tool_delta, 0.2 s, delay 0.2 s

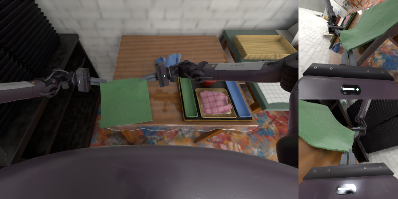R -27 473 390, -96 28 -6, -28 -87 42, 3. L -235 489 383, 97 22 2, -19 87 -46, 3. Base. Head 0 60. Camera 1251, 0 87 50, 100 0 0

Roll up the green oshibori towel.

R530523470486500518501 L533452504503506486501 B500500500
